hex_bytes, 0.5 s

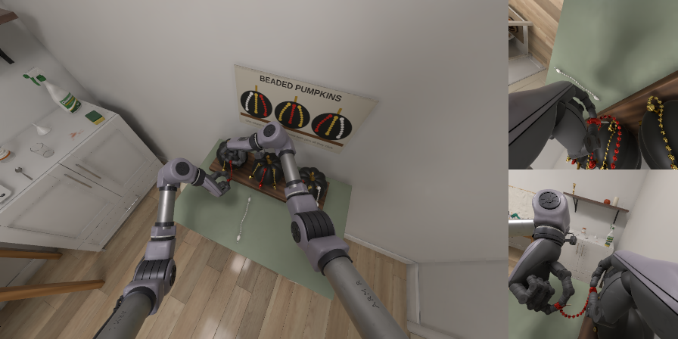R -97 582 369, -36 90 -25, -87 -22 44, 1, tips 15 35 108, 22 57 109, 5 45 62, -12 43 55, -28 40 51. L -100 636 319, 74 38 56, -13 -73 67, 1, tips 14 -34 108, 22 -55 109, 5 -45 63, -12 -43 55, -28 -40 51. Base. Head 0 60. Camera 1592, 0 87 50, 100 0 0

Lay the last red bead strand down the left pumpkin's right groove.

76782E7F66CF83D919FFF8008008008008008008008008008008008008008008008638088DA64274A6FDFFF800800800800800800800800800800800800800800800800800800800800
